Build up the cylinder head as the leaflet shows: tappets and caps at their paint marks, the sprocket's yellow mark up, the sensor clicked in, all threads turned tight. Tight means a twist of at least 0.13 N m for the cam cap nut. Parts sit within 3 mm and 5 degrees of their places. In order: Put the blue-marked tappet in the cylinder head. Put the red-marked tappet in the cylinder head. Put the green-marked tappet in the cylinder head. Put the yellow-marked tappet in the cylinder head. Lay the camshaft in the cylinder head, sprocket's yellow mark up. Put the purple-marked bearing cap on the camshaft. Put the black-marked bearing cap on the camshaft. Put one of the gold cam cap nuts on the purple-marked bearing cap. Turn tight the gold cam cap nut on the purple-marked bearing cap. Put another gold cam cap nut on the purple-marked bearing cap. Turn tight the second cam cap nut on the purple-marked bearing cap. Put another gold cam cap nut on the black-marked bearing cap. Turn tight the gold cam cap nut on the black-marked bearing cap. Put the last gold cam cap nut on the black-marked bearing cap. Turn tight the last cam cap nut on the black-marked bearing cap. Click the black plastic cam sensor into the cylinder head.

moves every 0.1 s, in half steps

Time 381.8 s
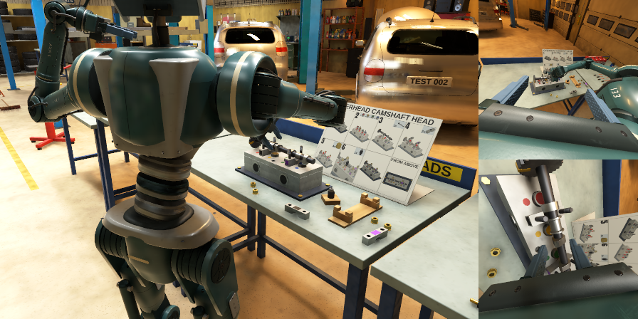C520 R533602565548579538564439547044e561555493 L420506537594531515516500401110e344560531

hold
R506510508
R514522516503502501500
R516526517
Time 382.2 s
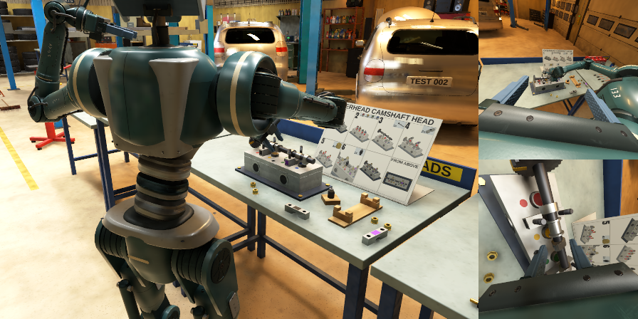C520 R534604567548579538565439546044e561556493 L420506537594531515516500401110e344560531

R517524514
R514522511
R510518508
R506510504
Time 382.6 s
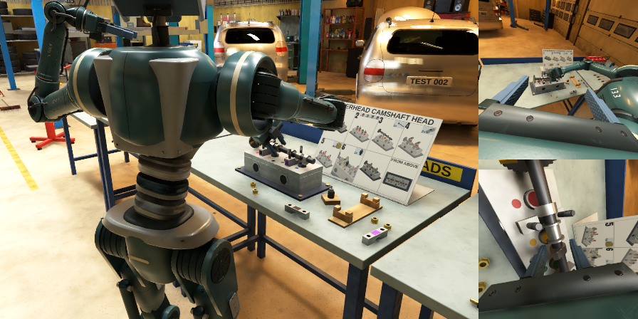C520 R537609569548579538565439545044e561558492 L420506537594531515516500401110e344560531

hold
hold
R500500500502500499473
hold
hold
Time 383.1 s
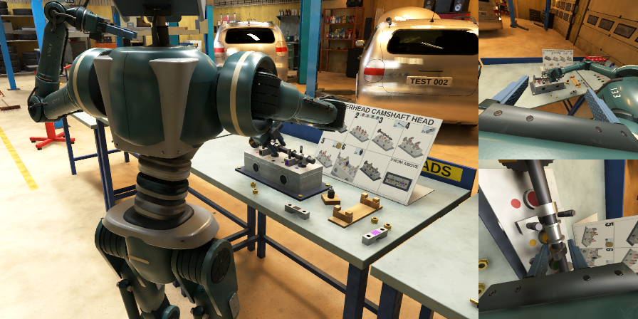C520 R538609570548579539565438545033e561558492 L420506537594531515516500401110e344560531

hold
hold
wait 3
R500486500
R498476501498500501500
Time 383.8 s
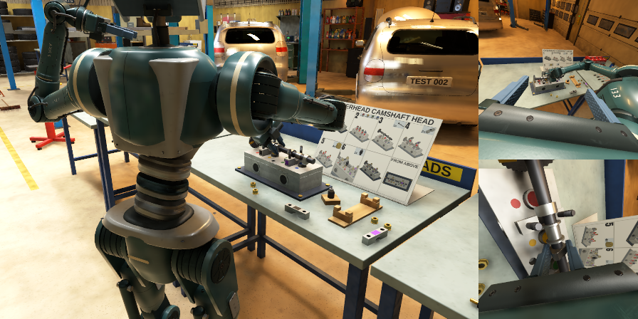C520 R538609569548579538565439545029e561558492 L420506537594531515516500401110e344560531

R497470503494500507500
R495474504490498516500
R493478503486498522500
R494486505482500523500
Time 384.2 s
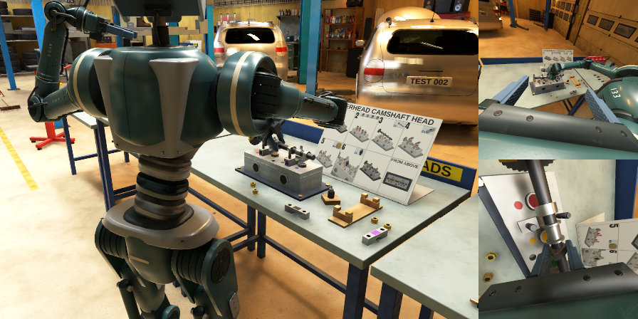C520 R537606570541585532569448550029e561556493 L420506537594531515516500401110e344560531

R494490505480500524500
R493494503479500527500
R493492503481500526500
R494492505481500526500
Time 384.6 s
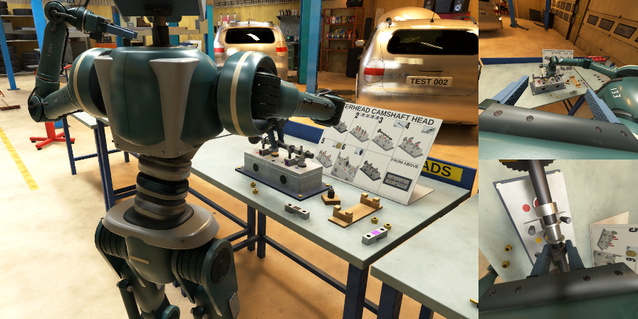C520 R536606571522596518577472557029e559555495 L420506537594531515516500401110e344560531

R494492505479500527500
R494490505479500527500
R493490503479500527500
R493490503481500526500
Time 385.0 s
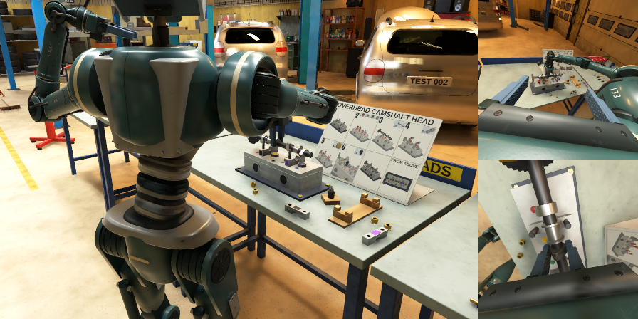C520 R534606572498600500580502560029e555554499 L420506537594531515516500401110e344560531

R493490503482500523500
R495490504485500520500
R497490503489500514500
R498490501492500510500
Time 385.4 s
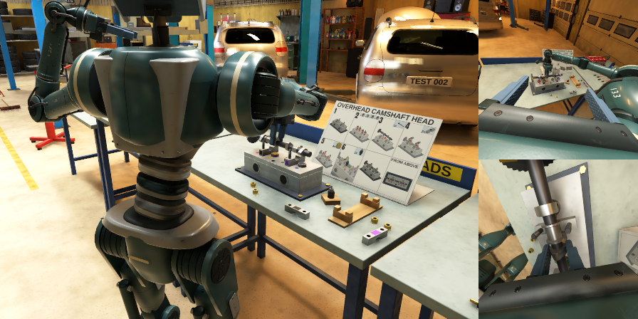C520 R533606573484598489578520559029e549552504 L420506537594531515516500401110e344560531

hold
hold
R500492500500500500500
hold
